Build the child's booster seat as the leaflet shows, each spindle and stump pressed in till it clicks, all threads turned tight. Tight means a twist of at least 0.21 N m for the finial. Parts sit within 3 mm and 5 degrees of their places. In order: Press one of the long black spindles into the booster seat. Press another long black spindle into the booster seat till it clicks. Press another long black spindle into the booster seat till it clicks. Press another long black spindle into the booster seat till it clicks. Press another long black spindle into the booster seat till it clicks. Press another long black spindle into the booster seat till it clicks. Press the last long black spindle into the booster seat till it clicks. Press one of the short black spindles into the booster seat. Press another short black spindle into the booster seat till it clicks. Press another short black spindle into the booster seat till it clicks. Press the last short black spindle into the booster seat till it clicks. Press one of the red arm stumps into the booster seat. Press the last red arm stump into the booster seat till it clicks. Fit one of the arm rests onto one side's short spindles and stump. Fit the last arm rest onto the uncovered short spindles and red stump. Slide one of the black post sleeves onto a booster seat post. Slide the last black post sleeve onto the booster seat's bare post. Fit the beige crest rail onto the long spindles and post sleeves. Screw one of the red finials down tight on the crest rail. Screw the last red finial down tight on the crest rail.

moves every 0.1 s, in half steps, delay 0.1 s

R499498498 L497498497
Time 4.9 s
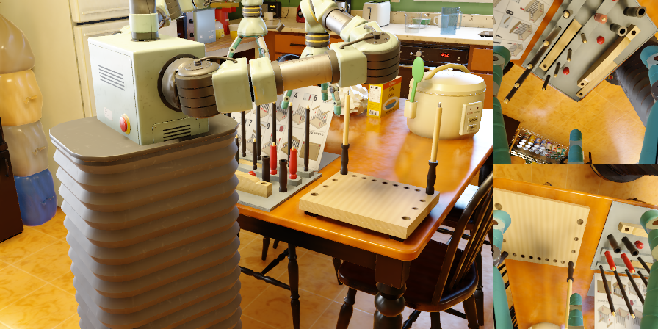C521 R536593592500600500443500582142t500418647i571541647m429541647e557552528 L497584685500600500557500418142t500582647i571459647m429459647e427537694

R499492498 L499492498
R499480498e500482503 L499478498e507484499
R497460497e500464503 L499460498e507464499
R497442497e500446503 L497440497e506444498
R497428497e498436501 L497428497e507436496
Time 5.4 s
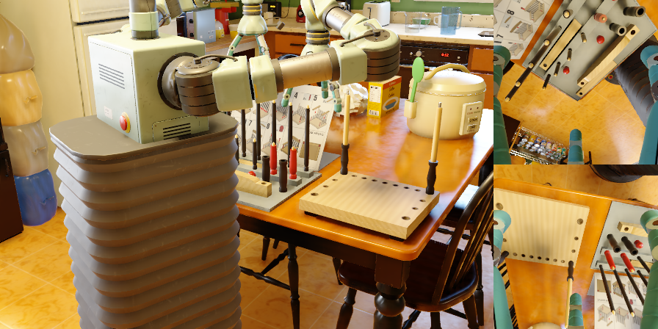C521 R536591592500600500443500582142t500418647i571541647m429541647e557550528 L497582685500600500557500418142t500582647i571459647m429459647e427535694

R497432497e498438501 L497432497e507440496
R499438498e500444503 L497438497e509444498
R499444498e500446503 L499444498e507446499
R499450498e501452502 L499450498e506450500
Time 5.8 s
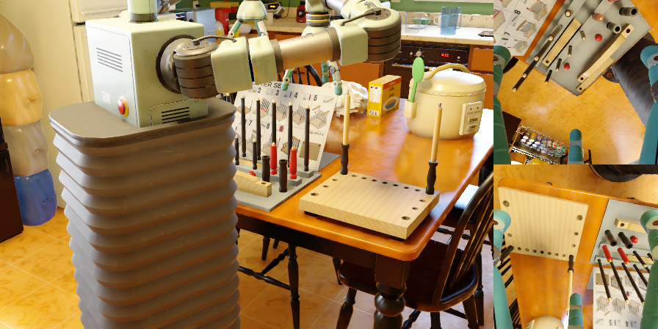C521 R536579592500600500443500582142t500418647i571541647m429541647e557537528 L496570685500600500557500418142t500582647i571459647m429459647e427522694

R499462498e501460502 L499462498e507460502
hold
hold
hold
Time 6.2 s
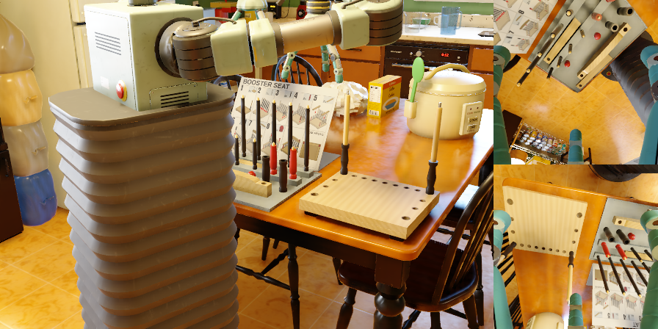C521 R536573592500600500443500582142t500418647i571541647m429541647e557532528 L497564685500600500557500418142t500582647i571459647m429459647e427517694

hold
hold
hold
hold
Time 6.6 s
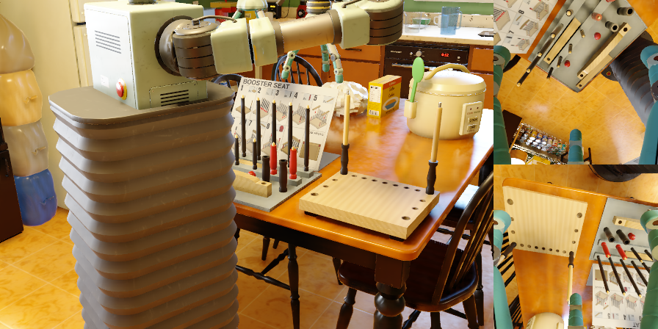C521 R536573592500600500443500582142t500418647i571541647m429541647e557532528 L497564685500600500557500418142t500582647i571459647m429459647e427517694

B500500504
B500501513
B499502525
B499503535
B498504545
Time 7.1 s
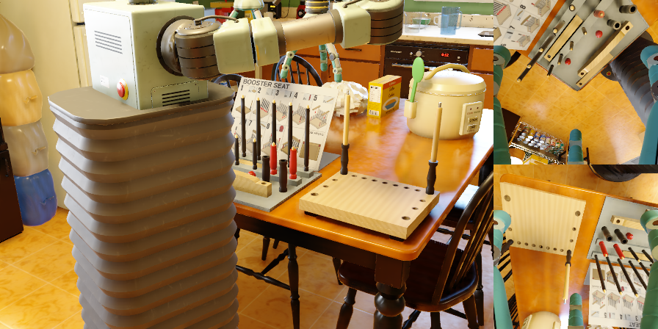C521 R535573597500600500439500580142t500418647i571541647m429541647e558532536 L491564688500600500560500420142t500582647i571459647m429459647e419517694

L494498500 B498505555
B498506564
B498507570
B497507576
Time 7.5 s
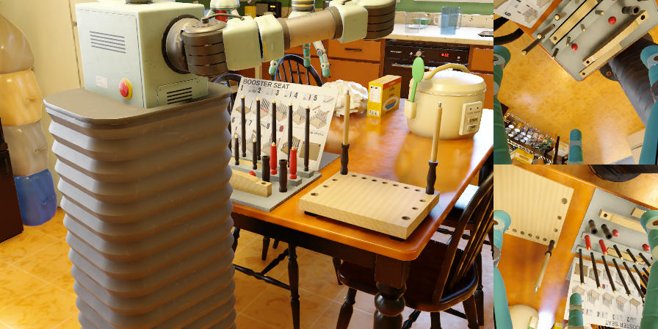C521 R527573612500600500429500571142t500418647i571541647m429541647e559532552 L471564696500600500570500429142t500582647i571459647m429459647e402517693

B497507581
B497507585
B497508587
B496508588
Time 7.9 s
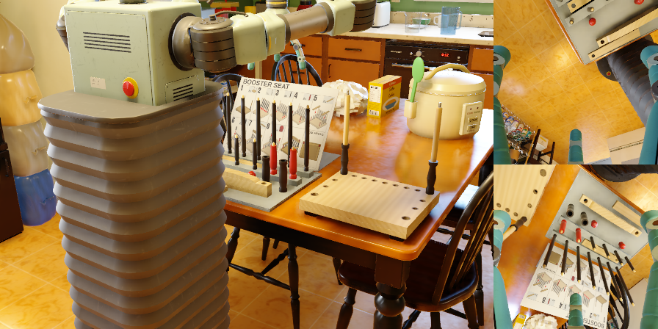C521 R508573637500600500414500551142t500418647i571541647m429541647e552532591 L433564705500600500586500449142t500582647i571459647m429459647e362517682

B496508587
B497507584
B497507580
B497506575
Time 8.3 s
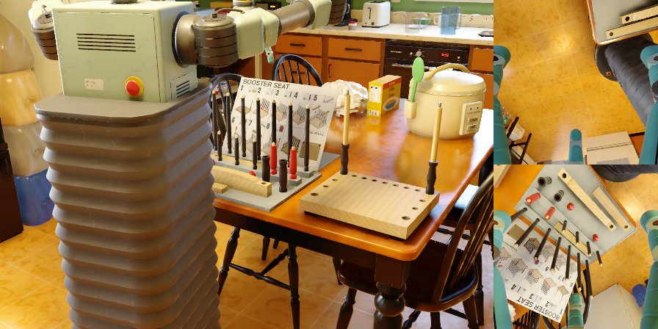C521 R487573653500600500405500532142t500418647i571541647m429541647e542532614 L400564704500600500595500468142t500582647i571459647m429459647e339517670

B497506568
B498505561
B499505552
B499504543
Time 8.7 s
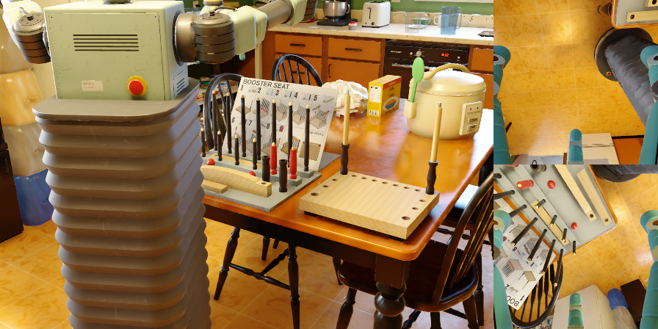C521 R465573664500600500401500513142t500418647i571541647m429541647e528532637 L370564697500600500599500487142t500582647i571459647m429459647e317517652

B499503532
B499502522
B500501511
hold
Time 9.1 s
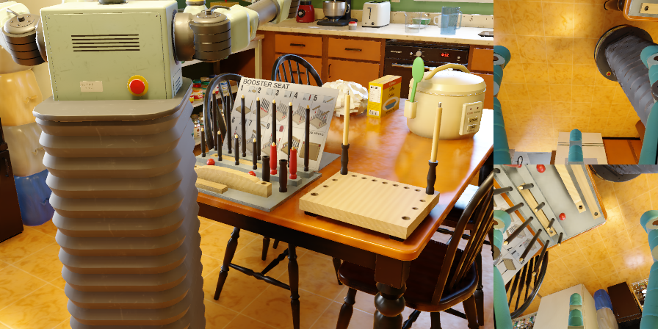C521 R453573668500600500400500503142t500418647i571541647m429541647e518532647 L355564692500600500600500497142t500582647i571459647m429459647e307517641

hold
hold
hold
hold
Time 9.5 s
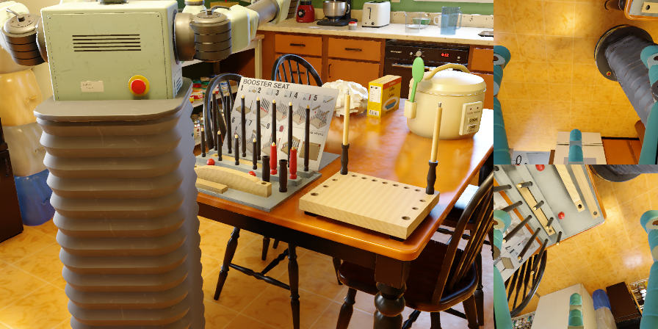C521 R453573669500600500400500503142t500418647i571541647m429541647e518532648 L355564691500600500600500497142t500582647i571459647m429459647e307517641

hold
R506492498500502500500t500507500i494497500m506497500
R514488498500506500500t500512500i490494500m510494500
R527490498500510500500t500511500i490494500m510494500
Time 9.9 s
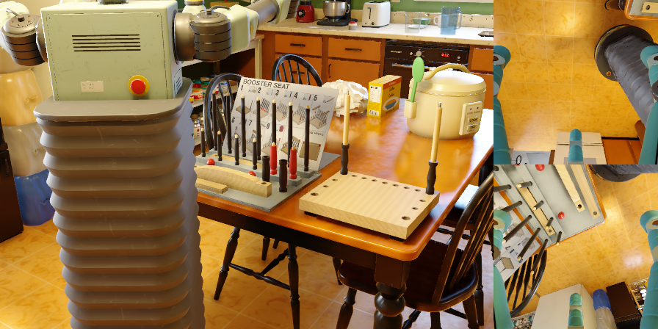C521 R453573669500600500400500503142t500420647i569540647m431540647e518532648 L355564691500600500600500497142t500582647i571459647m429459647e307517641

R538494499500514500500t500509499i491495499m509495499
R551502499500516500500t500506500i491495500m509495500
R560506499500520500500t500505500i490494500m510495500
R567510499500522500500t500505500i490494500m510494500
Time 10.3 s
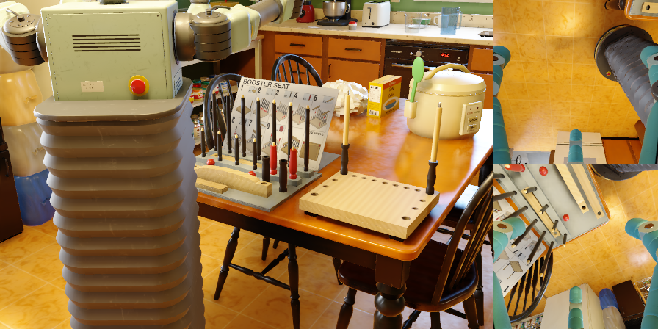C521 R458572669500600500400500509115t500434647i556532647m444532647e522532645 L355564691500600500600500497142t500582647i571459647m429459647e307517641

R570514499500522500500t500507500i490494500m510494500
R570516499500522500500t500508500i490494500m510494500
R570518499500522500500t500508500i490494500m510494500
R568518500502524499500t500508500i490494500m510494500
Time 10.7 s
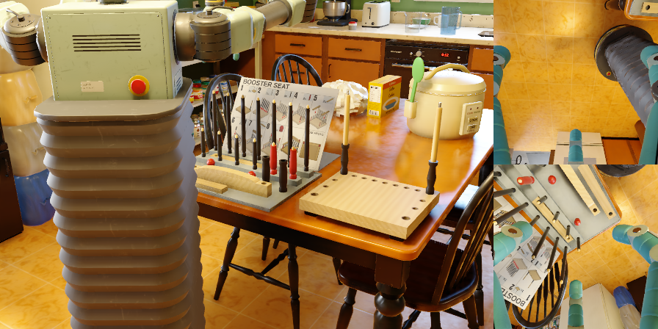C521 R470575669500600499402500522091t500442647i544525647m456526647e530534639 L355564691500600500600500497142t500582647i571459647m429459647e307517641

R568518500502524499500t500509500i490494500m510494500
R568520500502524499500t500509500i489494500m511494500
R567520499500524500500t500511500i489494500m511494500
R567522499500524500500t500512500i489494500m511494500
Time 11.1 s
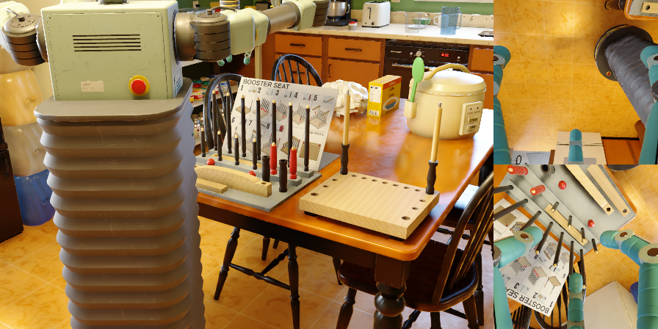C521 R481578670500600500406500535065t500452647i532518647m468519647e538537632 L355564691500600500600500497142t500582647i571459647m429459647e307517641

R567520499500524500500t500512500i490494500m510494500
R568522500500524500500t500513500i495497500m505497500
R568522500500524500500t500513500i496497500m504497500
R568522500500522500500t500507500i498499499m502499499
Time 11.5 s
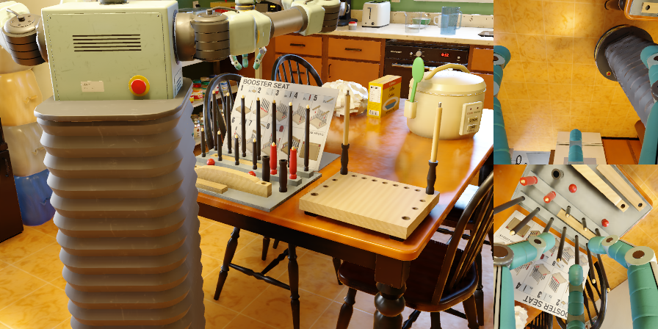C521 R492582670500600500412500547037t500468647i521512647m479512647e544540625 L355564691500600500600500497142t500582647i571459647m429459647e307517641

R567520499502522499500t500507497i488493495m512493495
R567520499502522499500t500504500i499500500m501499500
R565522500502524499500t500507498i493496497m507496497
R565522500500524500500t500513495i487493493m513493493
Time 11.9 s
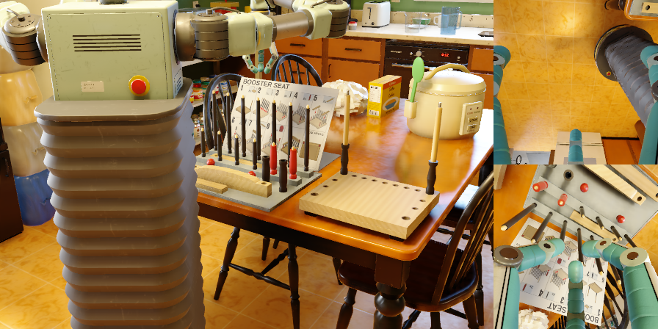C521 R504586670500600500419500558020t500478645i514508645m486508645e549542618 L355564691500600500600500497142t500582647i571459647m429459647e307517641

R565522500500524500500t500500501i504502502m496502502
R565524500500524500500i508505504m492505504
R565524500502524499500
R565526500499524498500
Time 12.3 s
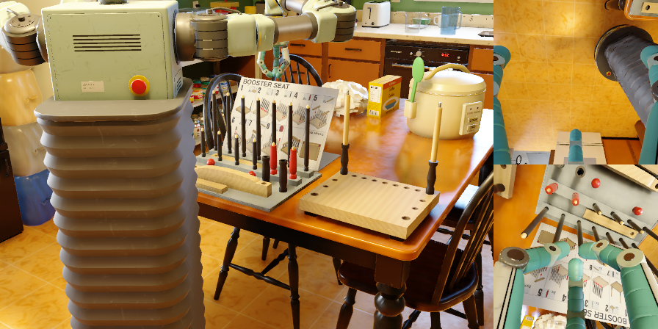C521 R515590671499600500427500569017t500482646i514508645m486508645e552544612 L355564691500600500600500497142t500582647i571459647m429459647e307517641

R565526500499524498500t500499500
R562528500500522500500
R561530498502522499500
R560532499502524499500
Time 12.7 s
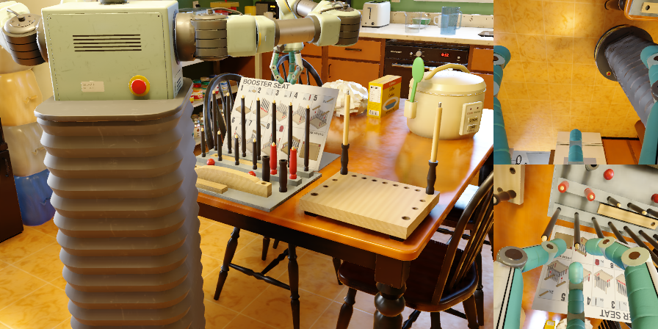C521 R526595671500600499437500578025t500479647i518511647m482511647e554546607 L355564691500600500600500497142t500582647i571459647m429459647e307517641

R557534499502524499500
R552536500500522500500
R546540498500520500500
R533540499500518500500
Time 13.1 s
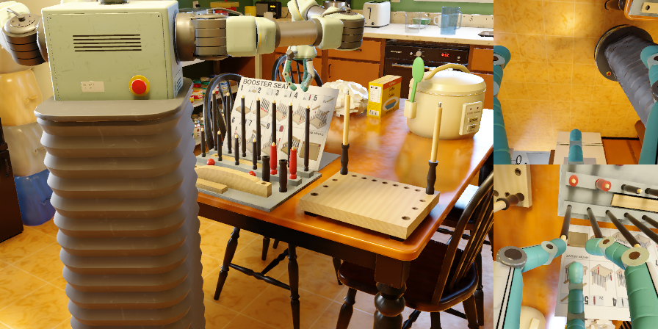C521 R535601671500600500448500586026t500479647i518511647m482511647e555549604 L355564691500600500600500497142t500582647i571459647m429459647e307517641

R520538499502516499500
R510530499
R503520497
R500512497
